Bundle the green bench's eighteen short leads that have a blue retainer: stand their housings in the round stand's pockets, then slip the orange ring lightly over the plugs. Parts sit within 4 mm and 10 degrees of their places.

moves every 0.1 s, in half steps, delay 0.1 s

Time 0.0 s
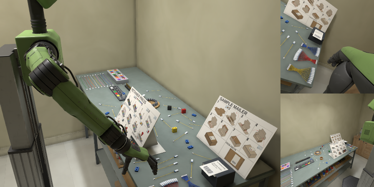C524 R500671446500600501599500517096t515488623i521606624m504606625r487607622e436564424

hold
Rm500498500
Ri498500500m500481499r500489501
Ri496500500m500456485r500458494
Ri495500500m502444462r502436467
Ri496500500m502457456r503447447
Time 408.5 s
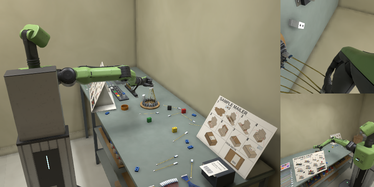C524 R529691716592538507493499600000t517539606i519551608m507543571r490540563e476634626

R479502486489502488500
R484502491488500491500
R491506496485500492500
R496506500481500490500
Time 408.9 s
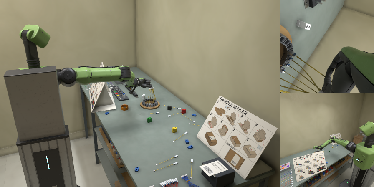C524 R525692714595531503494507600000t517539606i519551608m507543571r490540563e476635626

R495508507475504488500
R493504513467506486500
R492504515464506488500
R498500513469506494500
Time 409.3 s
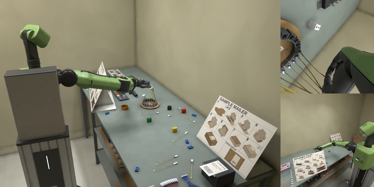C524 R524694715597523496498525597000t517539606i519551608m507543571r490540563e472654624

hold
R500498500495500498500
hold
Rm500500499
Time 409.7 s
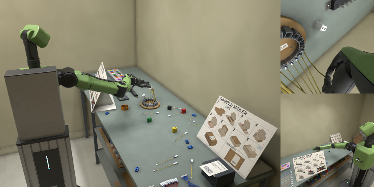C524 R524694716598519490502538592000t517539606i519551608m507543571r490540563e468661628

hold
hold
R504498503493504499500
R506498503482506501500
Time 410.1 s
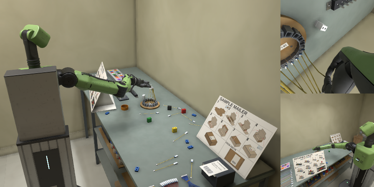C524 R524694716598519490502539592000t517539606i519551608m507543570r490540563e468661628

R503502505479506502500
R501504506478506505500
R514500506477512512500
R524496503476516520500
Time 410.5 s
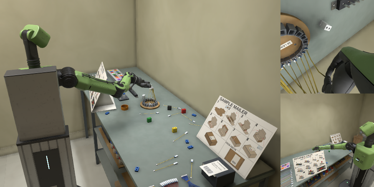C524 R525694717597519483505551586000t517539606i519551608m507543570r490540563e462665635

R514502506478512526500
R498508508478506528500
R493506504485502519500
hold
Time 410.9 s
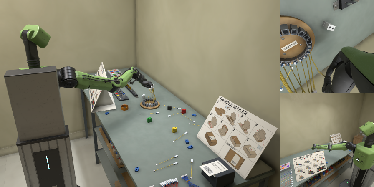C524 R528695718591530472503564577000t517539606i519551608m507543570r490540563e453660650

hold
hold
Rt500501500i500499500
Rt501500500i500499500
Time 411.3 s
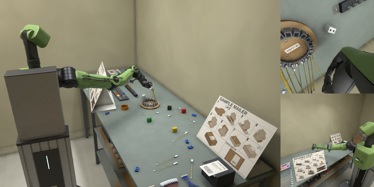C524 R527696718589534470499568574000t517539606i519551608m507543570r490540563e452658652

Rt500498500i500502500
Rt500497500i500503500
Rt500495500i499507500m500500501
Rt500494501i499509500m500500502r500500502
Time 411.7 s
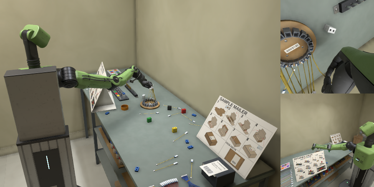C524 R527696718589534470499567574000t518537606i519553608m507543570r490540563e452658652

Rt500496500
Rm499500502r500500503
Rm499500502
R498500501
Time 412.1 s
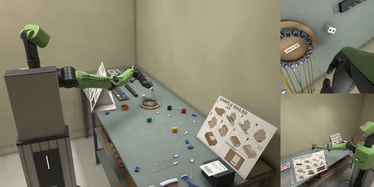C524 R527696718589533470499567574005t517532606i518561608m507543572r490540565e452658652

hold
Rm500500501
R495498503501500502500
R485498506499500503500
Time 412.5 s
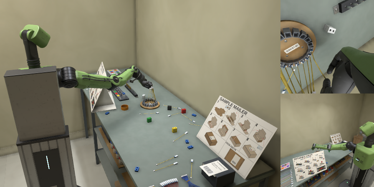C524 R527696718589534470499567574005t517532606i518562608m506543574r490540566e452658652

R477500508499500503500
R474500512499500503500
R477498517502498504500
R481494524505494502500
